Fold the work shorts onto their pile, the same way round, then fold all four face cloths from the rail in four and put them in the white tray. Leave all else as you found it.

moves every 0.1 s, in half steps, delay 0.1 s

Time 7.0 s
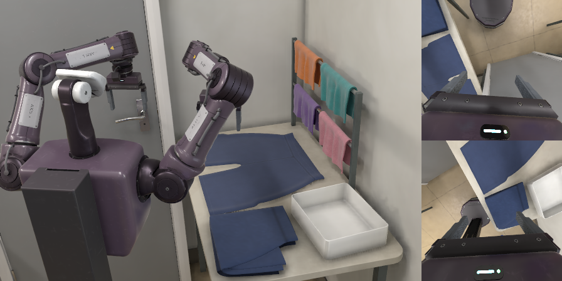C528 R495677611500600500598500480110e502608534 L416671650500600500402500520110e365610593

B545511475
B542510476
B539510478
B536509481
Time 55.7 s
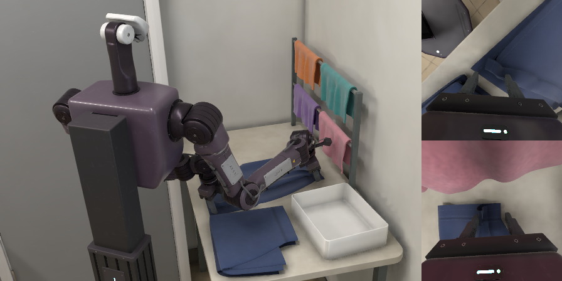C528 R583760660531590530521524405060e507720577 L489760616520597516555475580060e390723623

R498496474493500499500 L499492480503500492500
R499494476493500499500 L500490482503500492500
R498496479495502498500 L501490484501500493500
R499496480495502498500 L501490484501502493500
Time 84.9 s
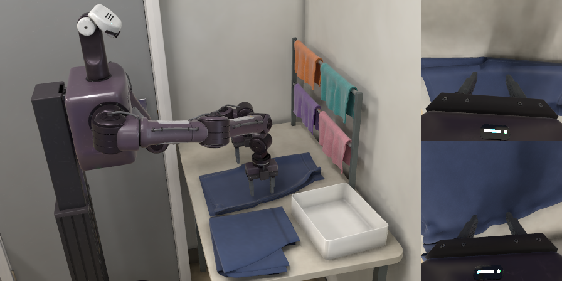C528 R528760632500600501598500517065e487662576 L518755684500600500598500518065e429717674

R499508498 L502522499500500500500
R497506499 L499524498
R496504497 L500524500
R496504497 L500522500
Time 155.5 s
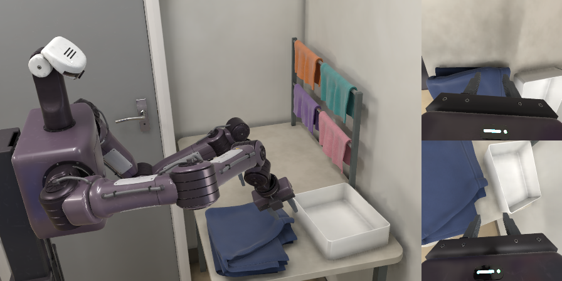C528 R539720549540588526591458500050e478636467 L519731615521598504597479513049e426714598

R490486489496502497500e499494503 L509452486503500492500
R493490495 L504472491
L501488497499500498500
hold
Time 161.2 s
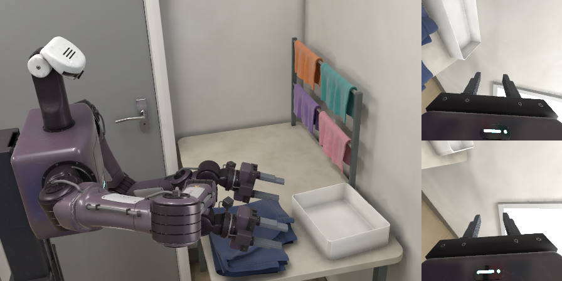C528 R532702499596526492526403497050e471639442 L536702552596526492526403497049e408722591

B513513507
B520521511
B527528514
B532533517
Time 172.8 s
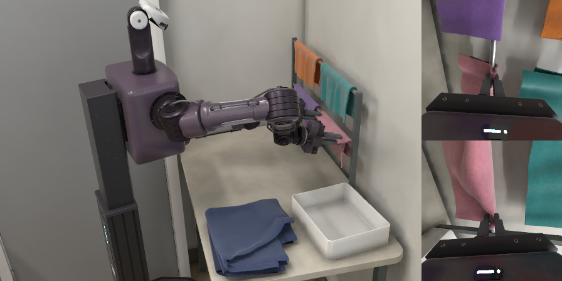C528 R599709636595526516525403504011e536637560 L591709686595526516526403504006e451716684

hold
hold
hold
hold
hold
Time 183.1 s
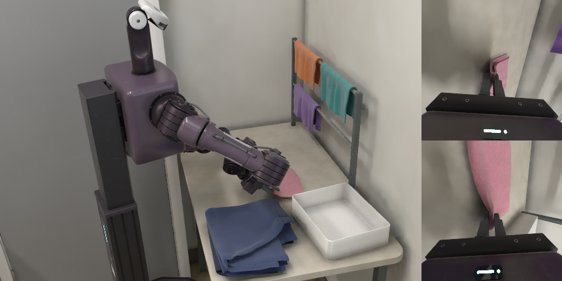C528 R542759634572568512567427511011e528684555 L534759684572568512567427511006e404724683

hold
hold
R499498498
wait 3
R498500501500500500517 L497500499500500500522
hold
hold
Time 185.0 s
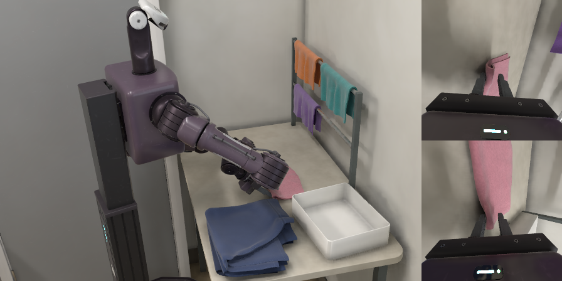C528 R539758633572569512568427511028e526687553 L530758683572568512567427511028e400723683

R480482497 L480482497
R487478500 L485476501
R488472504 L488472504
R491470505 L493472504
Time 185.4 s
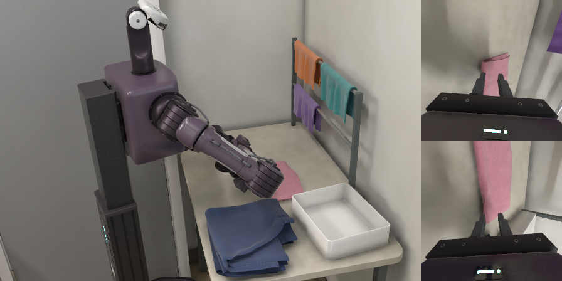C528 R535754633572569512568427512028e521692549 L526754683572568512567427511028e397723684

R493472504 L495472503
R496480502 L497478504
R500490500
R500496500 L498498501
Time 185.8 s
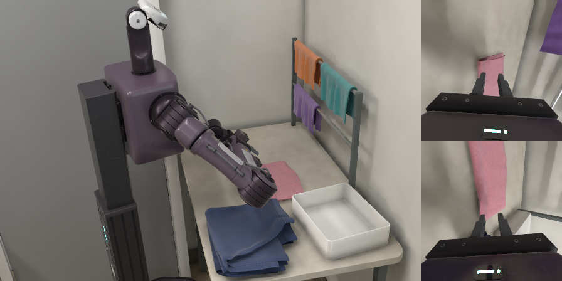C528 R534749633572569512568427511028e517695546 L526749684572568512567427511028e397723685

hold
L497498499
R498496501 L497494499
R498486501e502488504 L497484499e500488491
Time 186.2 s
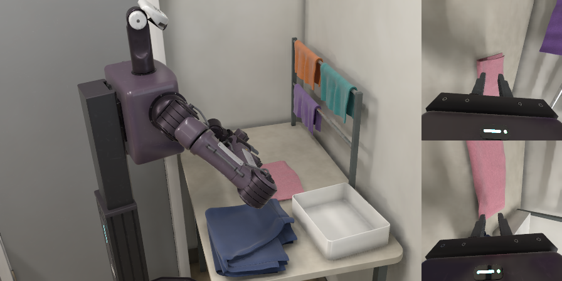C528 R534749633572568512568427511028e517695546 L526749684572568512567427511028e397723685

R497470499e502470504 L497472499e502472490
R497456499e501458502 L497460499e502460495
R497448499e496460497 L497450499e503458501
R498444501e493464495 L499442498e505458502
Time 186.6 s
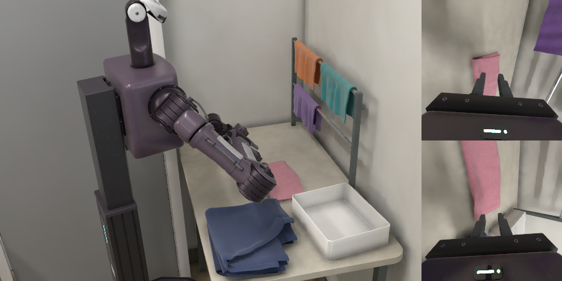C528 R534740633572568512567427511028e516688546 L525740684572568512567427511028e397715684

R498452501e497462499 L499452498e504460500
R499456498e501458502 L498456501e502460499
R499458498e505456504 L498460501e502458499
R498456501e504456503 L497458499e502458499
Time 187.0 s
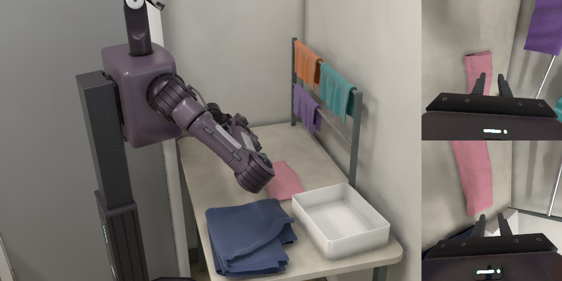C528 R534730633572568512567427511028e516679545 L526730684572568512567427511028e397705684

R498456501e501458502 L497456499e502460499
R497458499e501458502 L497456499e502460499
R497462499e507454505 L497462499e501460497
R498472501e515450510 L498472501e500460496
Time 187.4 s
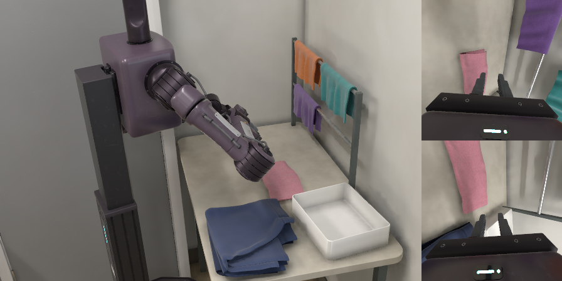C528 R534721633572568512567427511028e516669546 L525721684572568512567427511028e397696684

R498486501 L498486501e501478497
Le502496499
hold
hold
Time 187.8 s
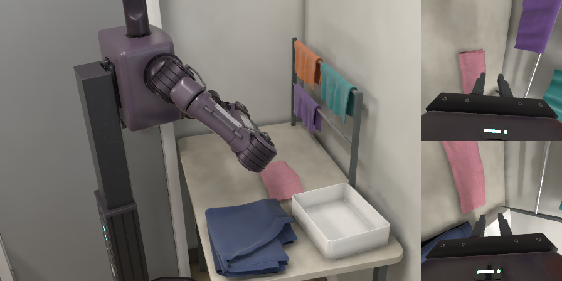C528 R534719634572569512568427511028e517665546 L526719684572568512567427511028e397693684

hold
R500498504503506501538 L502496504499500498514
R502498508505510504500 L506496508
R504498512505514506500 L507494510501502497500
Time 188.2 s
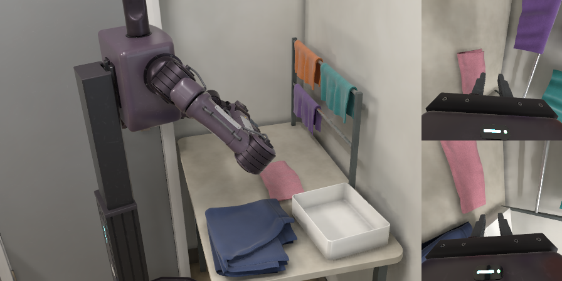C528 R535719634571569510569428508028e515668546 L526719685572568512567427512028e397693683

R505500513505516506500 L509494513
R505500513506516508500 L511494512501502497500
R507500512507518510500 L512492514
R507502512507520510500 L513492516501502497500
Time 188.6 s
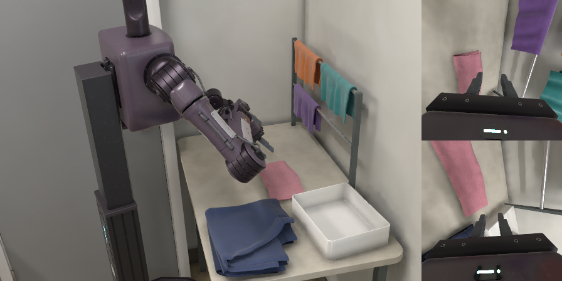C528 R536720637567574505574433495035e508676549 L529718688574567512566425510042e399693683

R506504515507520510500 L514492518500502496500
R507504517507522510500 L514492518
R507506517508524511500 L516492518501502497500
R507508517508524511500 L517490520500502496500
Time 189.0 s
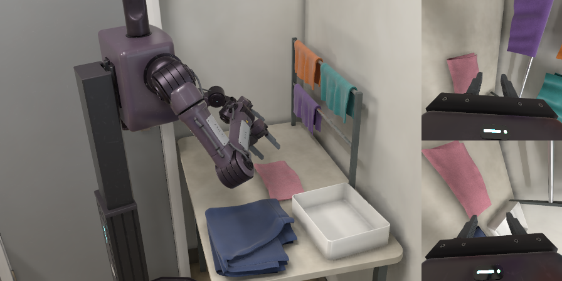C528 R538721641561579498577440478066e500683555 L533716692575565511564424509042e402694683

R507510517510524511500 L517490520500502496500
R507512517511526512500 L516490518500502496500
R507514517509526513500 L516490518
R507516517509526513500 L516490518501502497500
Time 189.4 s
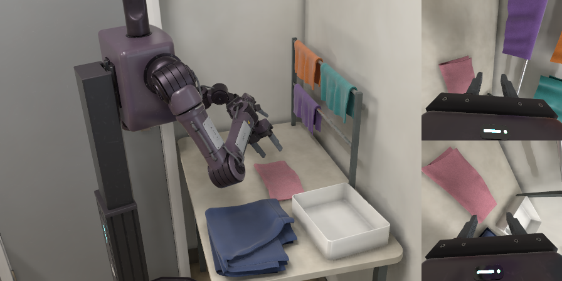C528 R540724645552585493576450459066e495688563 L537715696577563510562422509042e406695682

R508516516511528512500 L517492520502502495500
R507518517511528512500 L516492518
R507520517511528512500 L516490517501502497500e523502497
R506520515512528514500 L516490517501502497500
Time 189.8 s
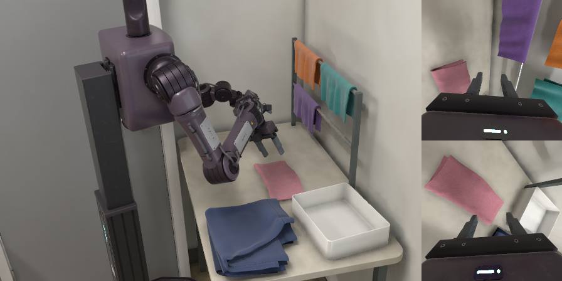C528 R542729649541591489570462439066e491690571 L541713701579560509560420507042e410695683

R506522515510528515500 L516492517500502496500
R506524515509528513500 L513492516
R506524515511528512500 L512492514501500497500
R505526513511528512500 L511492512501502497500
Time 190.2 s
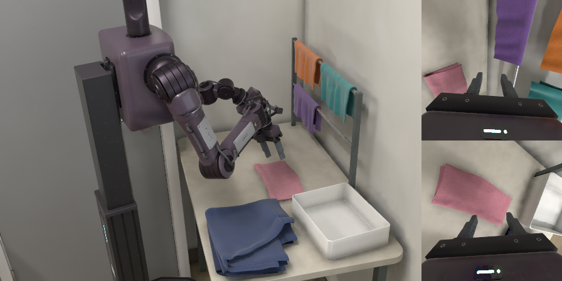C528 R544734653528595489558475423066e488691579 L545712705581558508558419506042e413695684

R505528513509526513500 L510494511501502497500
R507526512509526513500 L509494509
R504526512511526512500 L506494508499500498500
R504526512510524511500 L505496504
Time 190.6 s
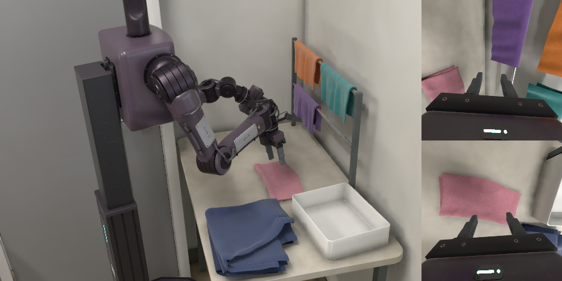C528 R545741656515598492543486411066e486691585 L547711707582557508557418506042e416695685

R503526510508522511500
R503526510507520510500
R505530509508518507500 L496498497
R504536507505514506500
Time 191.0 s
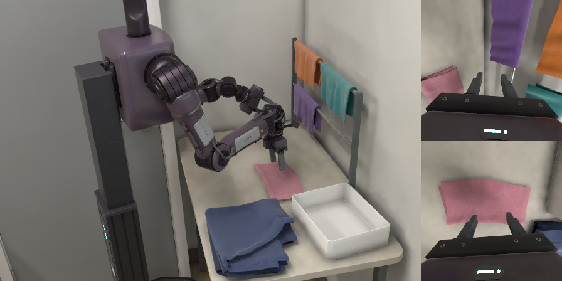C528 R546747658507600496529494404066e485690590 L547711707582557507557418506042e416695685

R501542506505512504500
R501544506505512504500 L499498498
R503542505505510504500
R500538504505508504500
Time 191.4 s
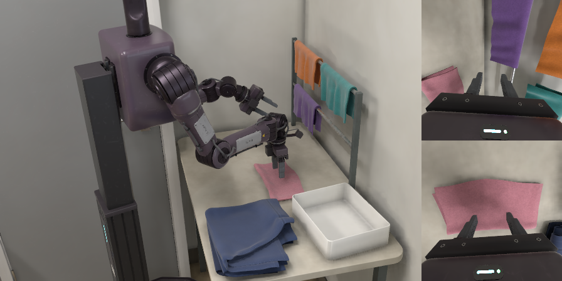C528 R547757660502600499520498402066e486689594 L547711707582557508557418506042e416695685

R499534503504508503500
R501520502
hold
hold
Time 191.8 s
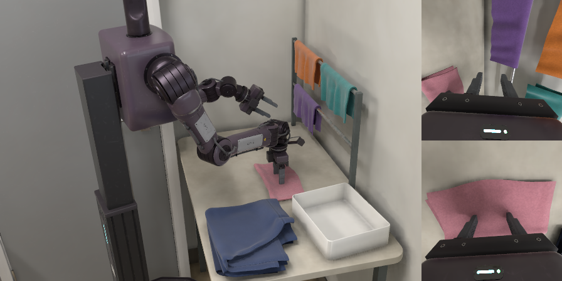C528 R547762661501600500517500401066e487688595 L547711707582557508557418506042e416695685

hold
R498498496
hold
L500498496
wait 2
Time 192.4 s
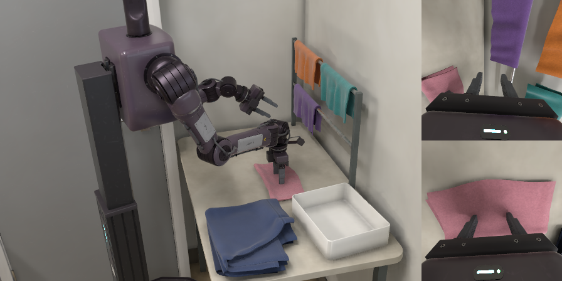C528 R547762661501600500517500401066e487688595 L548711707582557508557418506042e416695685

hold
R499500498
R499502498
hold
R497500499
hold
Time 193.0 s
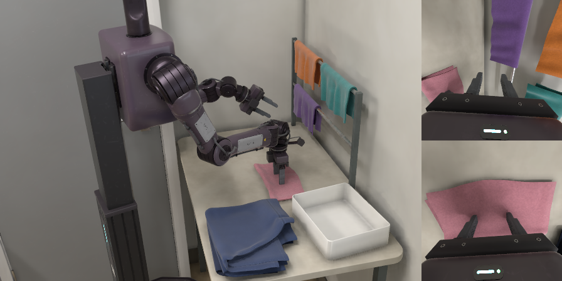C528 R547763661501600500517500401066e487688595 L548711707582557508557418506042e416695685

hold
hold
hold
R500498496
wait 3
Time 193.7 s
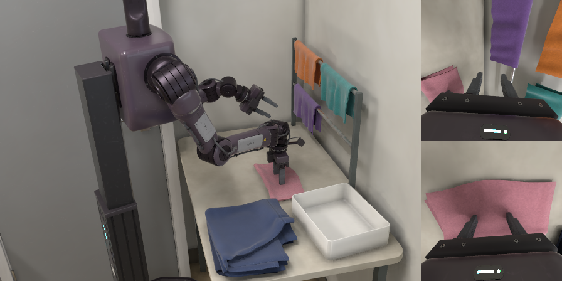C528 R547763661501600500517500401066e487688595 L548711707582557508557418506042e416695685

R499500498
R499502498
R499502498
hold
hold
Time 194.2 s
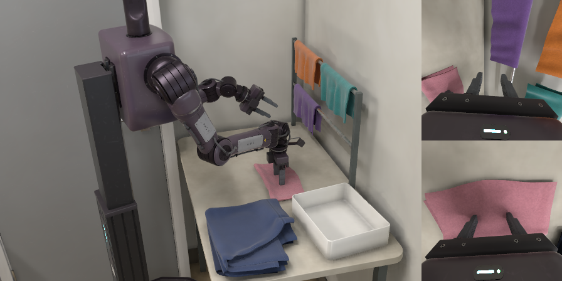C528 R547763661501600500517500401066e487688595 L548710707582557508557418506042e416695685

R499502498
R499504498
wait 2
R499502498
R499506498
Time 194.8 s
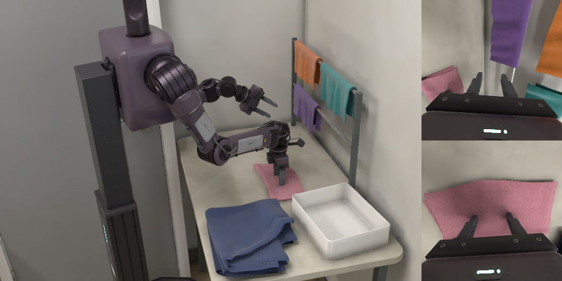C528 R547764661501600500517500401066e487688595 L547710707582557508557418506042e416695685

hold
hold
R499506498
R499508498
hold
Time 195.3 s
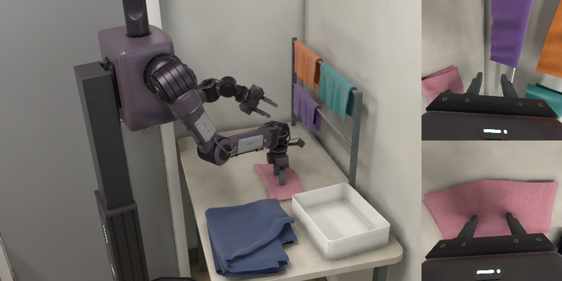C528 R548764661501600500517500401066e488688596 L547710707582557508557418506042e416695685

R496508497
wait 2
R496508497501500502490
R496508497501500502490
R496508497500500500490
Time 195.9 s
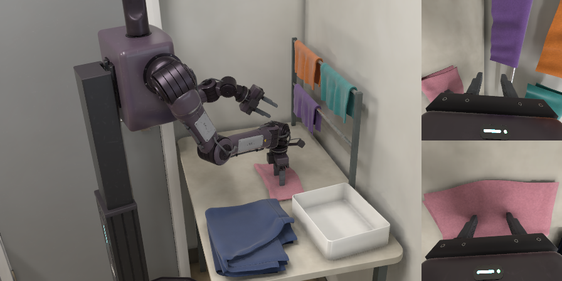C528 R548764661501600500517500401066e488688596 L547710707582557508557418506042e416695685

hold
R497508495500500500490
R497508495498500501490
R497508495498500501490
